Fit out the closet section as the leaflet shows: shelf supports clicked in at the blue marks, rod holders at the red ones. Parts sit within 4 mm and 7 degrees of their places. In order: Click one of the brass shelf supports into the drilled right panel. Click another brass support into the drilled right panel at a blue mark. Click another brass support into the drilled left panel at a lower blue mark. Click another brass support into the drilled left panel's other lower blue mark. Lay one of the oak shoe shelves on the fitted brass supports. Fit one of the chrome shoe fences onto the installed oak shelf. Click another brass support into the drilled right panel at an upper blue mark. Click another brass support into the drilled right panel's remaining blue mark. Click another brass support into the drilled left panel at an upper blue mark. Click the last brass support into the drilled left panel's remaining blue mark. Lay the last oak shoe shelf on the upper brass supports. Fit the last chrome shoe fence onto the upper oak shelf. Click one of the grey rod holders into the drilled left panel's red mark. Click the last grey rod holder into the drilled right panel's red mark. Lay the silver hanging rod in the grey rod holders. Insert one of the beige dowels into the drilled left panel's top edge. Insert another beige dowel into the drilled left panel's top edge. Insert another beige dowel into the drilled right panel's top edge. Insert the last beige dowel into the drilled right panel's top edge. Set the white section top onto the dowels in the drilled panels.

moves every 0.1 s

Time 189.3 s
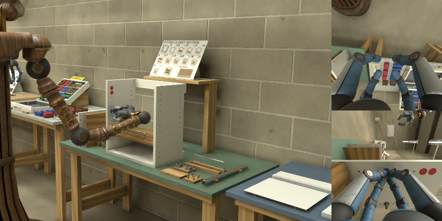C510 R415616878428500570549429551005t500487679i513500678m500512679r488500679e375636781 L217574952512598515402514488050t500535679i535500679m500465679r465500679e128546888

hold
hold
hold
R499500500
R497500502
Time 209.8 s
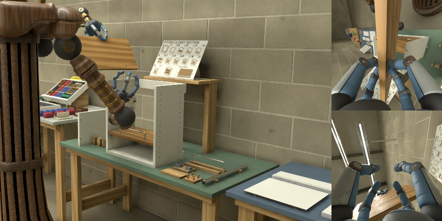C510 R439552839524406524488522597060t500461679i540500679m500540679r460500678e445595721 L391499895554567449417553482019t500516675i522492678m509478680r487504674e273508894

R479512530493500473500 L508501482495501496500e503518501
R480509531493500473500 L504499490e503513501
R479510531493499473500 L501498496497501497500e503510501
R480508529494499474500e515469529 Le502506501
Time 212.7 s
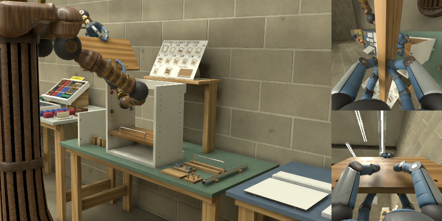C510 R409536872464416541512540591060t500461679i540500679m500540679r460500678e460565745 L393500892556563446419555480019t500516675i522492678m509477680r487504674e274512894

R487470511
R488473509
R491479507
R495488503
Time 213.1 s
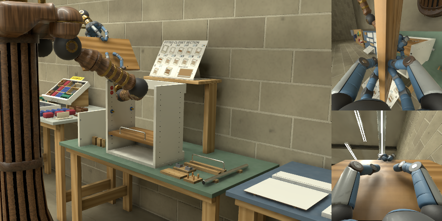C510 R404524877464416541512540591060t500461679i540500679m500540679r460500678e460561750 L393500892556563446419555480019t500516675i522492678m509477680r487504674e274512894

L499496498
hold
hold
Rt500502500i497500500m500498500r502500500
Rt500504500i495500500m500496500r504500500
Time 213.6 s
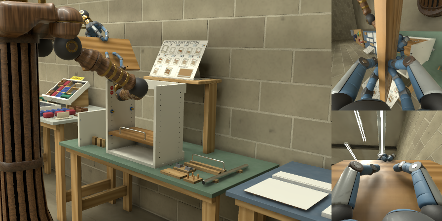C510 R404524877464416542512540591059t500461679i539500679m500540679r460500678e460560750 L393500891556563446419555480019t500516675i522492678m509477680r487504674e274512894

Rt500504500m500496500
Rt500504500i495500500m500496500r504500500
Rt500504500i495500500m500496500r504500500
R500498497t500504500i495500500m500496500r504500500
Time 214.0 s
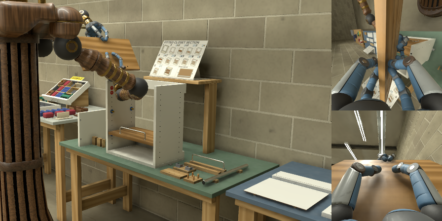C510 R404524878464416542512540591050t500466679i534500679m500535679r464500678e460560750 L393500892556563446419555480019t500516675i522492678m509477680r487504674e274512894

Rt500504500i495500500m500496500r504500500
Rt500504500i495500500m500495500r504500500
Rt500504500i495500500m500495500r504500500
Rt500504500i494500500m500495500r504500500
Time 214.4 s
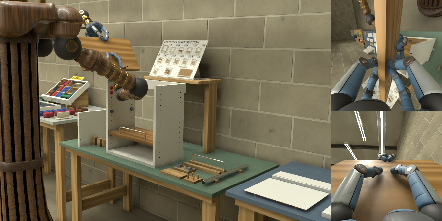C510 R404524877464416542512540591040t500471679i528500679m500530679r469500679e460560750 L393500892556563446419555480019t500516675i522492678m509477680r487504674e274512894

Rt500504500i494500500m500495500r504500500
Rt500504500i494500499m500495500r504500500
Rt500504500i499501499m500500499r505500500
Rt500503498i492501496m500493497r506500497
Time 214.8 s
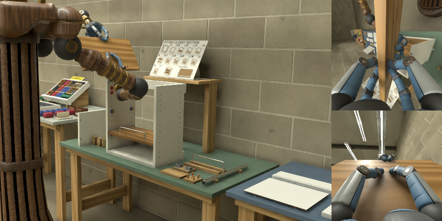C510 R404524877464416542512540591031t500476679i524499679m499527679r474500679e460560750 L393500892556563446419555480019t500516675i522492678m509477680r487504674e274512894

Rt500512493i478501488m501479489r519500489
Rt500521487i467501479m501467480r531499480
Rt500523486i466503477m503466478r532497479
Ri471507480m507470480r528493482 Lm491516492
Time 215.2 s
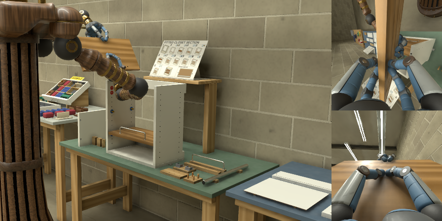C510 R404524877464416542512540591019t500480676i514493675m494519676r480506675e460560750 L393500891555563446419555481019t500516675i522492679m510477680r487504674e274512894

Ri475510483m510472481r527490483 Lm491514494
Ri475511483r526489483 Lm492514494
Ri475512483m511472481r526488483 Lm492513495
Rm506493500r526487483
Rm507488495 Lm492512495
hold
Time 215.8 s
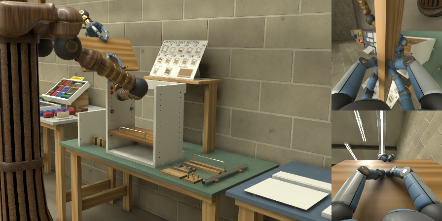C510 R404524878464416542512540591019t500482676i513495675m493521678r480507675e460560750 L393500891556563446419555481019t500516675i523492679m510477681r487504674e274512894

Rt500518488r527485482
Ri476510483 L498495499498500498500
Rm507487494
hold
L498495498
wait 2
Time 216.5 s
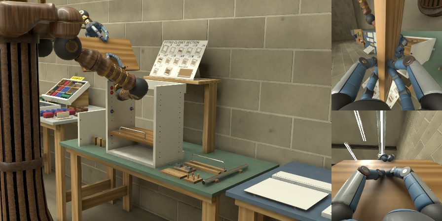C510 R404524878464416542512540591019t500482676i513495675m493521678r480507675e460560750 L393500891556563446419555480019t500516675i523492679m510477681r487504674e273512894

L499498498500500500500t500487492i474507484m496509496r516493489
Lt500495498i491504496m498503499r506497497
Lt500501500i501500500m500499500r499500500
Lt500502500i502501500m500499500
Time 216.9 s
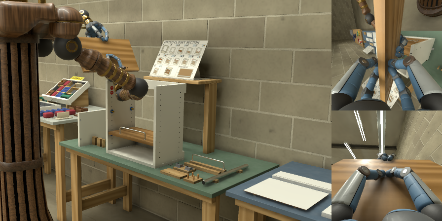C510 R404525877464417542512540591019t500483675i513496675m492521678r480508675e460561750 L393500891555564447419555481021t500517676i524491679m510476681r487505674e274512894

Lt500502500i502501500m500498500r498499500
Lt500502500i502501500m500497500r497499500
Lt500506500i505502499m498494499r492499501
Lt500516501i510506499m494488498r484498503
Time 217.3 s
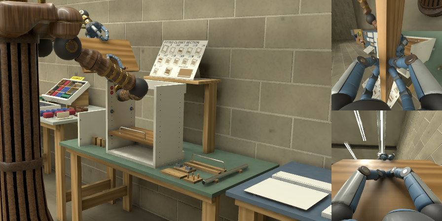C510 R404525877464417542512540591018t500483675i513497674m492521678r480508675e460561750 L393500892556563446419555480032t500523676i528493679m509472680r481504675e274512894

Lt500515502i508506500m493491499r485497504
Lt500508502i505505500m494494499r488497503
Lm496499500
Li501502500
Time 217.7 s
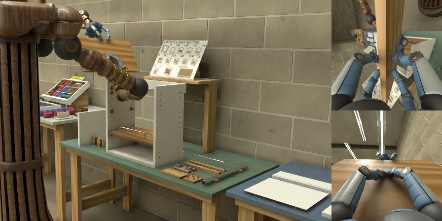C510 R404525877464417542512541591018t500483675i513497674m492521678r480508675e460561749 L393500892556563446419555480051t500535678i534499678m501465679r467501678e274512894

hold
Lr499499500
L499498498
L496491501
L493484504
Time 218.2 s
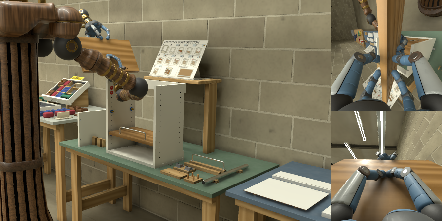C510 R404525877464417542512541591018t500483675i513497674m492521678r480508675e460561749 L392499892556563446419555480050t500535678i535500679m501465679r466500678e274512894

L490479507m499500499e503486502
Re497499505 L489476509e503483501
L491478507e505487502
L493483504e505490502
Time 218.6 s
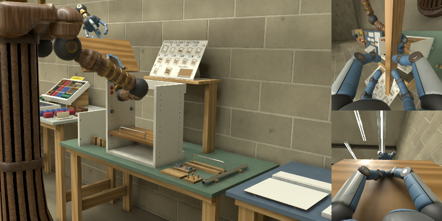C510 R404525877464417542512540591018t500483675i513497674m492521678r480508675e460561749 L388489897556563446419555480050t500535678i535500679m500465678r466500678e274505894

L497491501
hold
L499499497
hold
R499496497501501501500 L498499498
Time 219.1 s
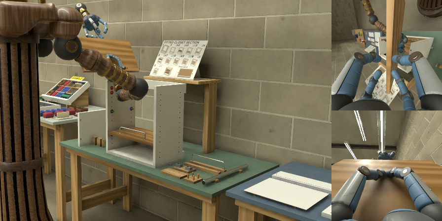C510 R404525877464417542512541591018t500483675i513497674m492521678r480508675e460561749 L387488898556563446419555480050t500535678i535500679m500465678r466500678e274504894

R501499494498503502500 L494505498502504502500
R504503489495507504500 L490513498505508504500
R509509484493511506500 L486521497508511506500
R511513480491513506500 L481528497511512508500e501499500
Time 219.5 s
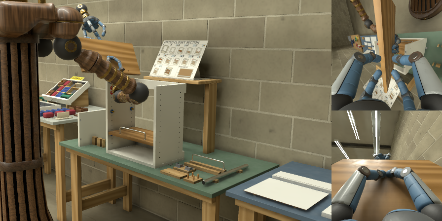C510 R406527875471418549518546587018t500484675i513497674m492522678r480509675e461568740 L384492898549568445416553490050t500535678i535500679m500465678r466500678e275505895

R512514479490514507500e495535461 L478533498513510509500e495500498
R512514478490515507500 L477535499514507508500e489500495
R511515479489515507500 L477537499516505508500e479490489
R511517479489515506500 L477538499516504507500e477490487
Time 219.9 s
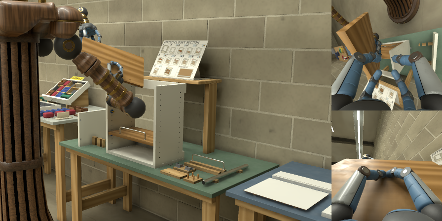C510 R414537866496428569531565569018t500484674i513497674m492522678r480509675e456586720 L373511899532584457410541513050t500535678i535500679m500465678r465500678e268503891

R512516479490516506500 L478537499517502507500e479501488
R514515480490516506500 L479537500517500506500e478507487
R514518482489516505500 L480538500517499505500e478509485
R515519482488516504500e473518488 L479538500518498505500e477512484
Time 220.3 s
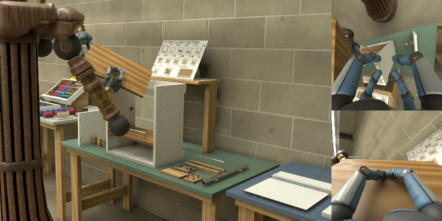C510 R421547858520442579540579547018t500485674i512497674m491522679r480510675e436605703 L363529901523595479407528523050t500535678i535500679m500465678r465500678e257505884

R516520483488515503500e455525480 L480537499518498505500e477514483
R521520486488515503500e444527482 L482535499517497504500e478514483
R529524489487516503500 L485529498514497503500e481513485
R534526494486515503500 L488520498511498502500e488509489
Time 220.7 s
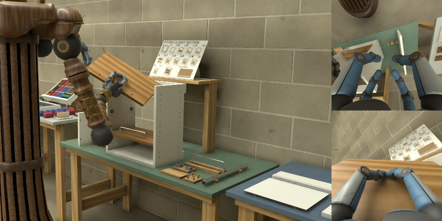C510 R431559852542461582543588520018t500485674i512498674m491523679r480510675e419614695 L355545902518598504405517525050t500535678i535500679m500465678r465500678e247511877

R539531500486514503500 L495510499506499501500
R539535504486514502500 L499503499
R536537505486513501500
R529534505487512501500
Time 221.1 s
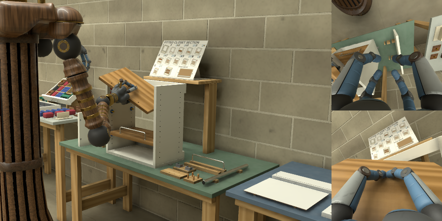C510 R447574853558478578541591494018t500485674i512498674m491523679r480510675e416615698 L354548903517598510404514525050t500535678i535500679m500465678r465500678e245513875

R520526503491510500500 L498498497501500500500
R511516501494506500500
R505506500497503500500
R502500499
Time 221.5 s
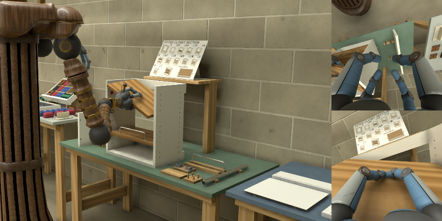C510 R456586855569490572538590476018t500486674i512498674m491523679r480511675e417614702 L354548902517598510404514525050t500535678i535500679m500465678r465500678e245513875

hold
hold
hold
R502503500497499497500
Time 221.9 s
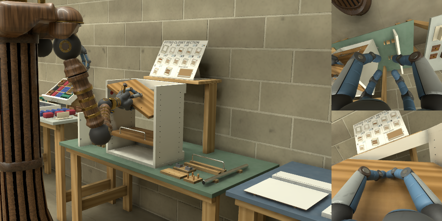C510 R457586855568490572538590476018t500486674i512498674m491523679r480511675e417614702 L354548902517598510404514525050t500535678i535500679m500465678r465500678e245513875

R504510503494498495500
R506514504492497495500
R507516504491496495500
R505516503492497495500
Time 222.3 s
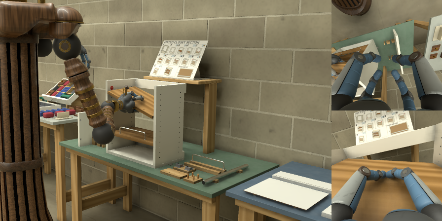C510 R459594858565495576545583467018t500486674i512498674m491523679r479511675e422612701 L354548903517598510404514525050t500535678i535500679m500465678r465500678e245513875

R503514502493499495500
R501513500493500495500
R500511499494500495500
R500511499494500496500
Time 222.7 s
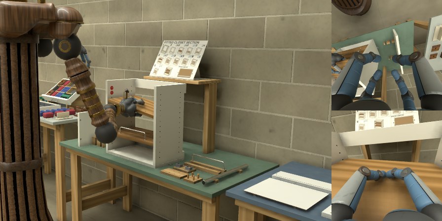C510 R460601859564499577550577459018t500486674i512498674m490523679r479510675e424611701 L354548903517598510404514525050t500535678i535500679m500465678r465500678e245513875

R500512499495500496500
R499510499496500497500
R499508499497500497500
R500506499498500498500
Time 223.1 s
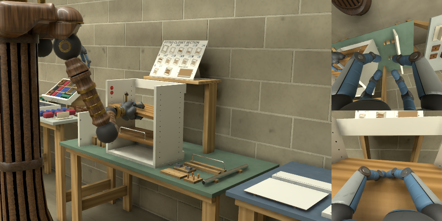C510 R460608859564503577554570453018t500486674i512499674m490523679r479510675e425611701 L354548902517598510404514525050t500535678i535500679m500465678r465500678e245513875

R499505499
R499503498500499499500
R499503498
hold
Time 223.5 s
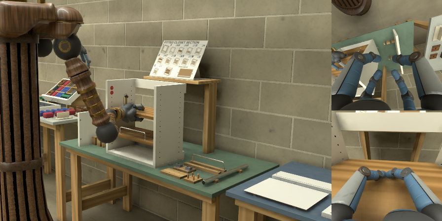C510 R460611859564503577555569452018t500486674i512498674m491523679r479510675e425611701 L354548902517598510404514525050t500535678i535500679m500465678r465500678e245513875

hold
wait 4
R500499499
hold
hold
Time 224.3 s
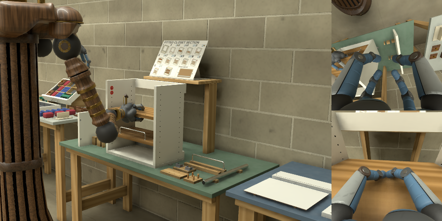C510 R460611859564503577555569452018t500485674i512498674m491523679r479510675e425611701 L354548902517598510404514525050t500535678i535500679m500465678r465500678e245513875

R500500499t500508495i488504493m504492497r516493492
Rt500501500i499500500m500499500r501500500
Rt500499500i501500500m500501500r499500500
R500500499t500499500i502501500m501502500r499499500
Rt500498499i502501499m501502499r499499499
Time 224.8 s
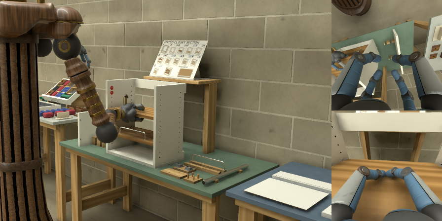C510 R460611859564503577555569453022t500483675i514497674m490525679r477511675e425611701 L354548902517598510404514525050t500535678i535500679m500465678r465500678e245513875

R499500498t500498500i503501500m501502500r498499500
Rt500489502i514502502m504509500r490496502
R497500497t500485503i518503504m507507500r489492503
R491499489t500487504m507505500r492492503
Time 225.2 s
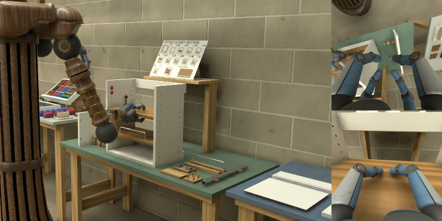C510 R459611859563503577555569453042t500470677i528499677m496532679r468505677e425611701 L354548902517598510404514525050t500535678i535500679m500465678r465500678e245513875

R483499481t500495502i507501502m505501500r498494501
R477498474500501500500i502500501r501497501e496504482
R472498469i500500501e509498480
R471499467m501500500
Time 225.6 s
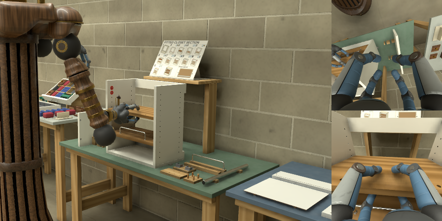C510 R448611847564503577555569452045t500467678i532500679m499532679r468501679e424612692 L353548902517598510404514525050t500535678i535500679m500465678r465500678e245513875

R472499467r500499500
R472500461502502503500
R477502454505504507500m501500500
R494505452508507513500
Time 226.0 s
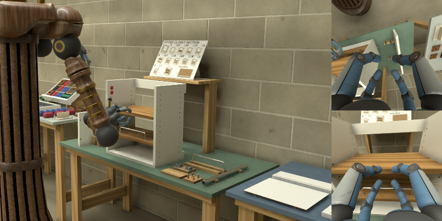C510 R438612831565503576550573454045t500468678i532500679m500532679r468500679e428610680 L354548902517598510404514525050t500535678i535500679m500465678r465500678e245513875

R512507453512510518500e500497473
R524508457513512520500e496498473
R529508461513512521500e497498476
R531509465513512521500e497497477
